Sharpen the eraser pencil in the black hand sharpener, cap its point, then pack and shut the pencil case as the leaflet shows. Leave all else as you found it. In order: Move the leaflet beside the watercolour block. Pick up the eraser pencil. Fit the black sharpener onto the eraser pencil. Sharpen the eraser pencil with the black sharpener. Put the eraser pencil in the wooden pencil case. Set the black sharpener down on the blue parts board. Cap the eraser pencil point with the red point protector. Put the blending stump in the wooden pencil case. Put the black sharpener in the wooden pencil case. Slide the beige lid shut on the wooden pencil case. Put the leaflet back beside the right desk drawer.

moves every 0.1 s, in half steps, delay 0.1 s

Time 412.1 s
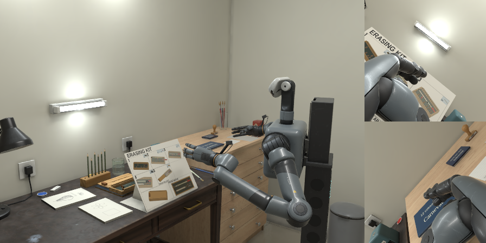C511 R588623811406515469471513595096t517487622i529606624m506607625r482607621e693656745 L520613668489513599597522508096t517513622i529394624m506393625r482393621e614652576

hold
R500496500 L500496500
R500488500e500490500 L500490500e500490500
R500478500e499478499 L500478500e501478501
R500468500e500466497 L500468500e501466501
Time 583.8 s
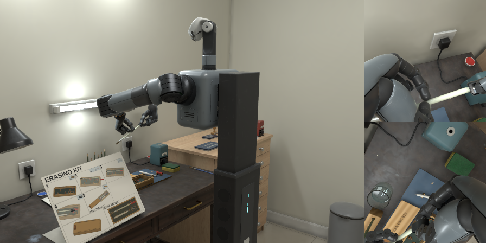C511 R441602767443547433542587525000t516538623i524555625m506545564r486542557e538579754 L428611753564573523568459439000t518465607i524448610m506455563r486457557e421557636

R499500498502496505500t500499500i500501500
R499500498502496504500t500498500i500502500
R500500500503498503500t500498500i500502500
R503498503503498503500t501496500i501505500m500500501 Lt502490496i499512491
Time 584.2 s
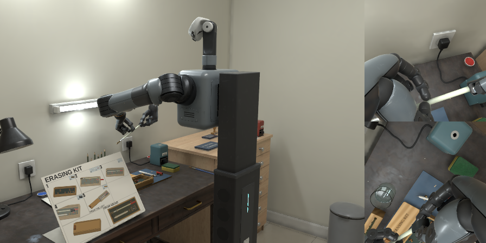C511 R441602767443546432538588528000t515536623i524557625m506545564r486542557e540579755 L428610753564573523568460439000t518465607i524448610m506455563r486457557e421557636

R503498503504498505500t502489500i501510500m500499505r500499505 Lt502493498i499509493r500500499
R503496503505496506500t502482500i501514500m500498507r500498506 Lt502495498i500507494
R501496502519484522500t502481499i501513500m500499507r500498507
R499496503534472542500t501491500m500500506r500499505 Lt502495498
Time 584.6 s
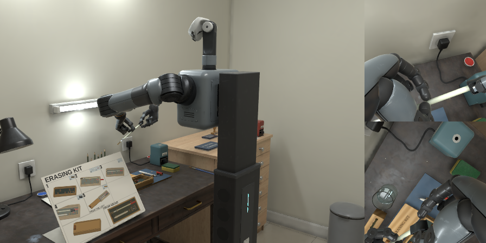C511 R442601767443547433534588532014t516525624i525567625m506544568r487541561e542580755 L428610754564574523568460439000t518465608i524448610m506455563r486457556e421557636

R501498502548462558500t500499500
R501498502559454568500r500500502
R501500502564450574500m500500501
R501500502563450577500e575530471
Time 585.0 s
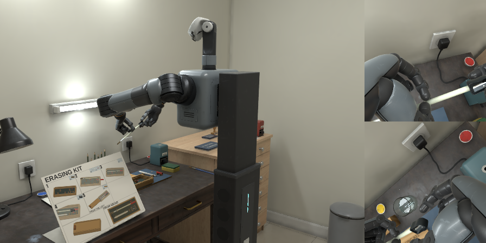C511 R442601768444547432486576564026t517516623i526575625m506544574r487540566e555586752 L428610753564573523568460439000t518465608i524448609m506455563r486457556e421557636

R500502504559452572500
R500502504557456569500e544510485
R500500504553460564500
R500500504548464558500
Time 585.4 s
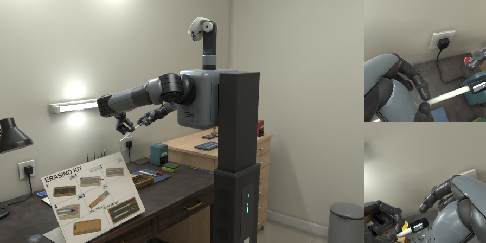C511 R441601768444548432432520570026t517517623i526575625m506544575r487540566e568591747 L428610753564574523568460439000t518465608i524448609m506455563r486457556e421557636

R497502503543466553500
R497500503543464553500e457524478
R497498503546462554500e427534460
R497500499547462556500e409526464
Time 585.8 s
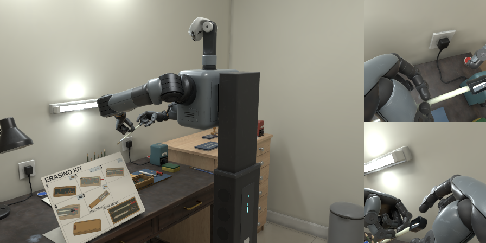C511 R441601769443547433418467546026t517517623i526575625m506544575r487540566e565594744 L428610753564574523568460439000t518465608i524448609m506455563r486457556e421557636

R496500495552456562500
R496498495559452568500t500502500i500498500
R497494497557454564500t500501500
R497494497549460555500t500506499i499494499m500500499r500500499
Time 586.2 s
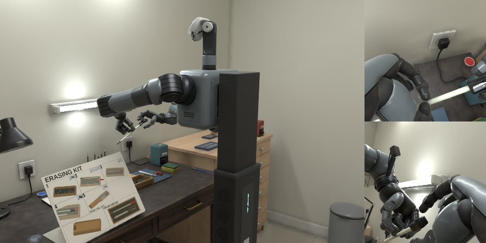C511 R440601768443547433438422499025t517517623i526575625m506544575r487540566e545593742 L428610753564574523568460439000t518465608i524448609m506455563r486457556e421557636

R498494496530474533500t500503500i500497500m500500501r500501500
R501496497511490510500t500504500i500496500m500500499
R502500499t500499501i500501501m500500501r500500501
Rt500502500i500497500m500501500
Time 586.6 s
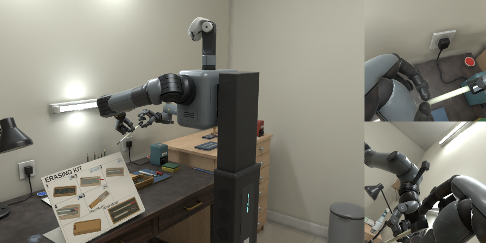C511 R440600768443547433464412470019t517521623i526570625m506544575r487541566e533584747 L428611753564573523568460439000t518465608i524448609m506455563r486457556e421557636

R501500502503498501500t500501500i500498500m500500501
R499502503509492509500t500505500i500495500
R498504501517486519500i500495500
R497502499514490516500t500504500i500495500
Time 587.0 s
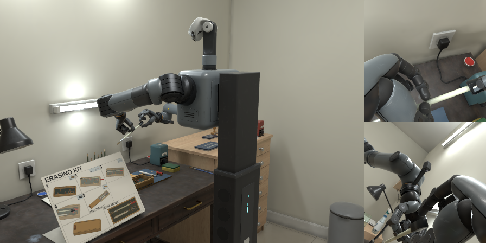C511 R440600768443547433467412466015t517523623i525567625m506544575r487540567e531582749 L428610753564574523568460439000t518465608i524448609m506455563r486457556e421557636

R500500500505496506500t500504500i500495500
R502500499t500504500i500495500
Rt500504500i500494500
Rt500504500i500494500
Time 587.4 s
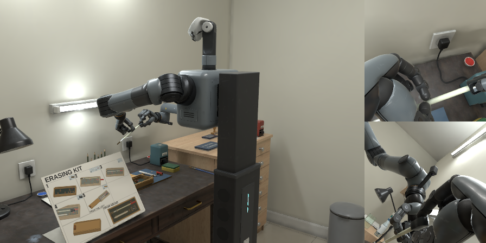C511 R440600768443547433475412460007t517529623i525561625m506544575r487540567e527577750 L428610753564574523568460439000t518465608i524448609m506455563r486457556e421557636

Rt500504500i500494500
Rt499504500i499494500
Rt500502499i500496498m500500499
Rt501506498i500493496m500500497r500500498
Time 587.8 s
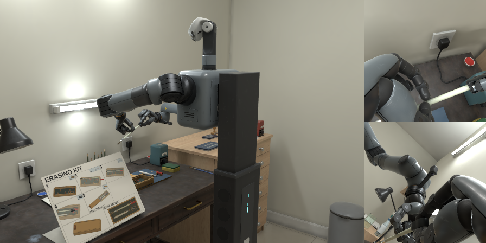C511 R440600768443547433475412460000t517533624i524555626m506544575r487540567e527577750 L428610753564574523568460439000t518465608i524448609m506455563r486457556e421557636

Rr500500497
R498502496499500498500t501508498i499494498m500500497r500500497
R495506494496504495500m500500497r500500497
R496510495480518474500t501506499m500500497r500500497e545548484
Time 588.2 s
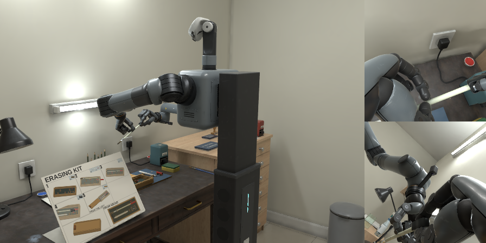C511 R440600768443547433475412460000t516534623i524553624m506544572r487540564e527577750 L428610753564574523568460439000t518465608i524448609m506455563r486457556e421557636

R500510500458534451500t502508498i499492497m500500497r500500497 Lt501493497i499508495r500500501
R506506499446544437500t502509497i499490496m500500497r500500497 Lt501492496i499509494
R506502499440550430500t503511497i499489496m500500497r500500497 Lt501491496i499510494
R505500498441550432500t503513496i499488495m500500497 Lt502490495i499511492
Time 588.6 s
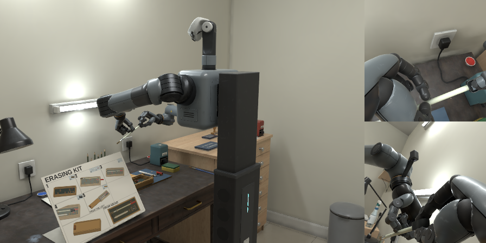C511 R439602768444548433441419491000t516534623i524553625m506544568r487540560e542591744 L428611753564574523568459439000t517465608i524448609m506455563r486457556e421557636

R503498497445546441500t504514496i499487494m500500497r500501498e603504509 Lt502488495i499512492
R498498496452540447500i499487494e600462547
R500502496456536450500t504515495m500501498r500501499 Lt502489495i499511493
R502502495457534453500r500501499 Lt502491495i499510493
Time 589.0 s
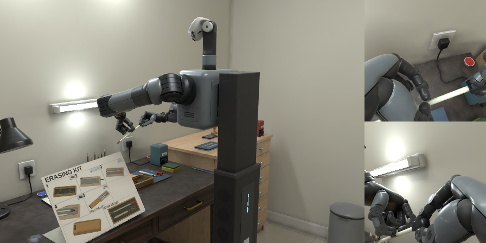C511 R440602768444548432418461541000t515534623i524552624m506544565r487541558e564592746 L428610753564573523568460439000t517465608i524448609m506455563r486457557e421556636

R501498493460532454500e537448543
R499498494459532453500 Lt502490495i499511492
R499498494457536449500 Lt503489494i499512491
R500498496454538446500 Lt503488494
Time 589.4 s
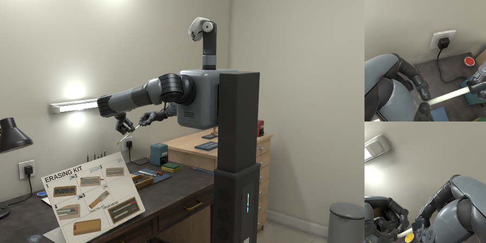C511 R440602767444547432426508566000t515535623i524552624m506545563r487542557e572582755 L428610753564573523568459439000t517465608i524448610m506455563r486457557e421557636

R498500496448542438500
R498500495441548428500t506514496r500501500
R498498495437550423500
R497498493435550424500
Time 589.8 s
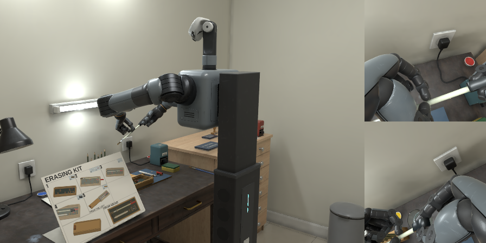C511 R441602767443546432466562571000t514535623i524552624m506545563r486542557e565578759 L428610753564574523568460439000t517465608i524448610m506455563r486457557e421557636

R498500495435550424500e407460517
R498502495437548423500
R498500495455534443500
R499500494480514474500
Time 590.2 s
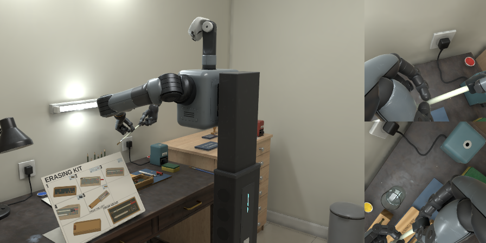C511 R441602767442546433532589533000t515535623i524552624m506545563r486543557e547570762 L428610753564574523568460439000t517465608i524448610m506455563r486457557e421556636

hold
hold
R501500497503496503500
R499502498504494505500t505511497i499490496
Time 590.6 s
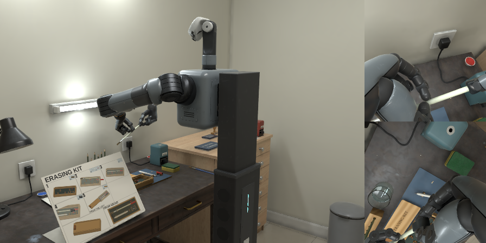C511 R441602767442547433544587523000t515535623i524552624m506545563r486543557e543569762 L428611753564574523568459439000t517465608i524448610m506455563r486457557e421556636

R499502498505494506500t502504499i500497499
R499500498505494506500t500499500i500501500
R502500499504496505500t500499500i500501500
R502500499502498504500t500498500i500501500
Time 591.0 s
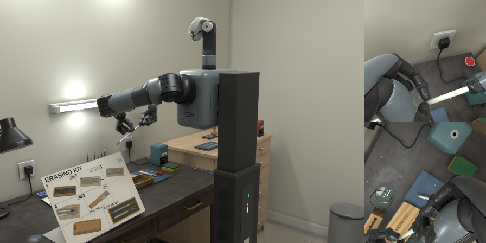C511 R441602767443547433539588528000t515534623i524553625m506545563r486543557e544569762 L428611753564574523568459439000t517465608i524448610m506455563r486457557e421556636

R501498502502498504500t500498500i500502500 Lt503490496i499511492
R502498504503498503500t501495500i501508500m500500502r500499501 Lt502494497i499508494r500500499
R502498504504496505500t502488500i502516500m500499506r500499505 Lt502495498i499507495
R503498501507494510500t502484500i502518500m500498507r500497507
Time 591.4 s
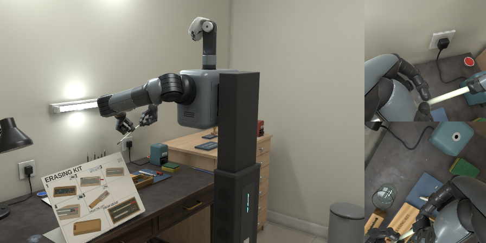C511 R441602767443547433537588530003t515531623i524557625m506545564r486543557e545570762 L428610754564573523568460439000t517465608i524448610m506455563r486457557e421556636

R503496501523482527500t501489500i501513500m500499507r500498507
R500496500540470546500t500496500m500500505
R501496502552458562500m500501504r500500503
R503498501560450572500
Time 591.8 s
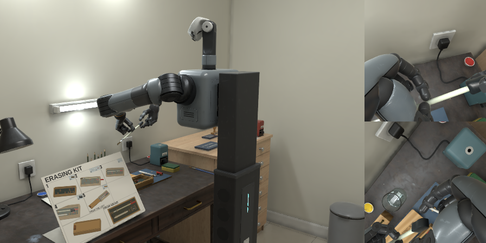C511 R441601768443547433514586549025t516517623i526575625m506543573r487540565e552572762 L428610753564573523568460439000t517465608i524448610m506455563r486457556e421556636

R503500501563450577500e582532477
R501502502563450577500
R502502504557456569500
R500502504548462558500e533506492
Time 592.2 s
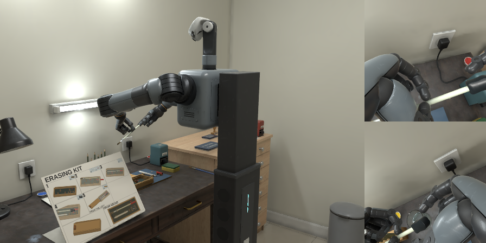C511 R441601768444547432450546573026t516517623i526575625m506544575r487540567e569579758 L428610753564574523568460439000t517465608i524448610m506455563r486457556e421556636

R500502504543466553500
R500500504540468550500
R500502504538470546500e482542469
R497500503538470546500e457572443
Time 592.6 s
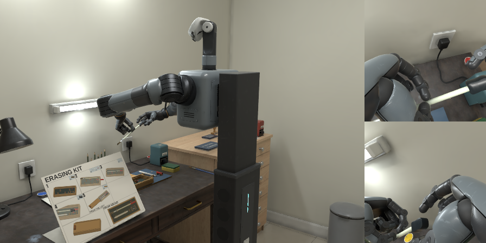C511 R441601768444547432422495562026t516517623i526575625m506544575r487540567e573581756 L428610753564574523568460439000t517465608i524448610m506455563r486457556e421557636

R499500503542466549500e427580425
R499504503549462555500e402564428
R497504499554458561500e393524462
R494504496559452568500
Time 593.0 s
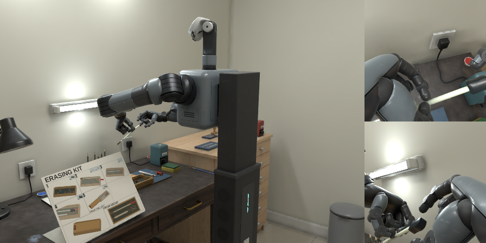C511 R441601769443547433420449532026t516517623i526575625m506544575r487540567e558596742 L428610753564574523568460439000t517465608i524448610m506455563r486457556e421557636

R495498498562450571500t501503500i500497500
R495492498558454566500i500498500
R497490497547462551500t501508499i500494499m500500498r500500499
R498494496527478527500t500500501i500499500m500499500r500500501
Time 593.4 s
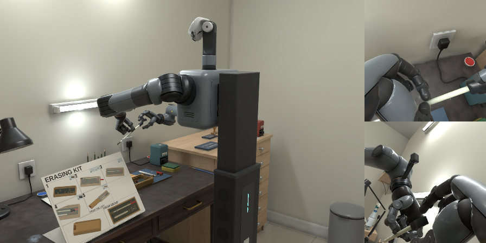C511 R440601769442546433456413478023t517519623i526573625m506544575r487540567e536587746 L428610754564574523568460439000t517465608i524448610m506455563r486457556e421557636

Rt500505499i500495499m500500499r500500499
Rt499499501i500501501m500500501r500500501
R503498501502498499500t500505500i500496500r500500499
Rt500498501i500502501r500500501
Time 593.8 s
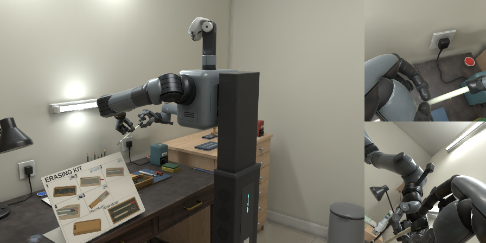C511 R440600768442547433470412464017t517523623i526569624m506544574r487540566e530581749 L428610753564574523568460439000t517465608i524448610m506455563r486457556e421557636

Rt500498500
R498500501
Rt500501500i500499500
R502498499501500502500
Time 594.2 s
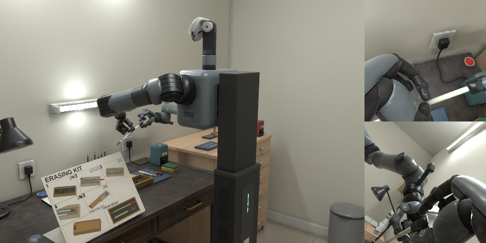C511 R440600768443547433470412464019t517522624i526571625m506544575r487540567e530580749 L428610753564573523568460439000t517465608i524448610m506455563r486457556e421557636

R501498497503498503500t500506499i499494499m500500499r500500499
R500498496503496503500t500503500i500497500m500500501
Rt500505500i500495500
R499500498i500496500m500500501
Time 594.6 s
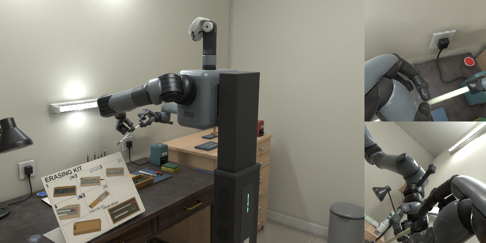C511 R440600768443547433472412462012t517526623i525567625m506544574r487540567e529579750 L428610753564574523568460439000t517465608i524448610m506455563r486457556e421557636

Rt500504500i500495500
Rt500504500i500495500
Rt500504500i500495500
Rt500504500i500495500
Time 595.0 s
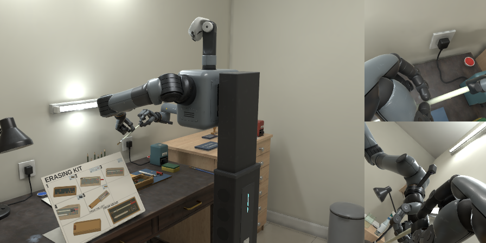C511 R440600768443547433472412462005t517530624i525561625m506544575r487540566e529579750 L428610753564574523568460439000t517465608i524448610m506455563r486457556e421557636

Rt500504500i500495500
Rt500499500
Rt500505499i499495498m500500499
Rt501509497i499492496m500500497r500500497
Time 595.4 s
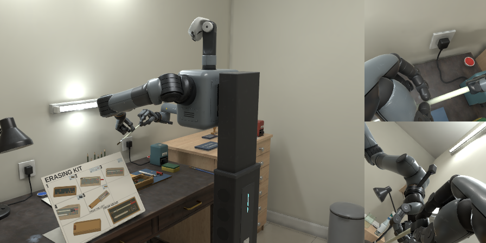C511 R440600768443547433472412462000t517533624i524556625m506544575r487540566e529579750 L428610753564574523568460439000t517465608i524448610m506455563r486457556e421557636

Rt501513496i499490495
R498502496i499490496m500500497r500500497
R495506494499502498500t502510497m500500497r500500497
R496508495482516480500t503510497i499489496m500500497r500500497e536536488
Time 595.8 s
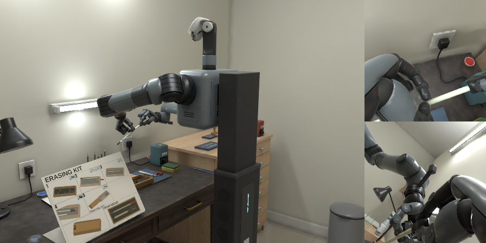C511 R440600768443547433472412462000t515536623i524554624m506544572r487540563e529579749 L428610753564574523568460439000t517465608i524448610m506455563r486457556e421557636

R500510500458534451500i499488495m500500497r500500497e583572470 Lt503494498
R504508500444546433500t504513496i499486494m500500497r500500497e607582459 Lt503492496i499509493r500500501
R506504499437552427500m500500497e612566461 Lt503491496i499510492
R505500498439550433500m500500497r500501498 Lt503490496i499511492
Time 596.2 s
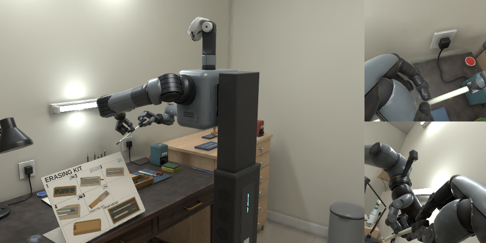C511 R439602768444548433440420493000t515536623i524554624m506544568r487540559e543591744 L428611753564573523568459439000t517465608i524448610m506455563r486457556e421557636

R503500497447544440500m500500497e604496517 Lt503489495i499513491
R498500496454540446500e599454554 Li499513490
R500504496457536449500m500501498r500501499
R502502495459534453500e552442549 Lt503490495i499511491
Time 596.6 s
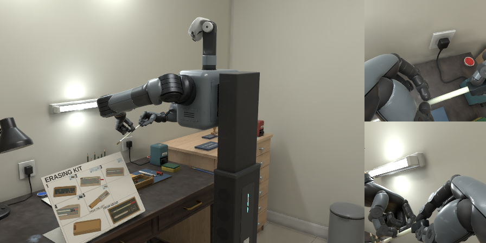C511 R440602767444548432417463543000t515536623i524554624m506544565r487541558e565591747 L428610753564573523568460439000t517465608i524448610m506455563r486457557e421557636

R501500493460532454500e533442544 Lt503490496
R500498491460532454500 Lt503489495i499512491
R501498493455536448500 Li499513490
R499500494452540442500
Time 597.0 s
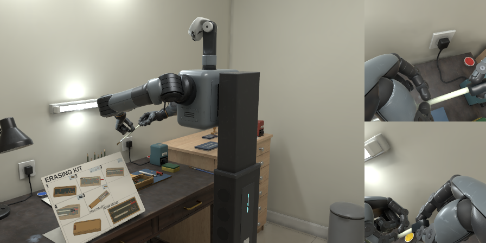C511 R440602767444547432426509567000t515536623i524554624m506545563r487542557e572580756 L428610753564573523568460439000t517465608i524448610m506455563r486457557e421557636

R498500495447544436500
R498500495440548430500
R499500494436550426500t505513496r500501500
R499498492437550423500
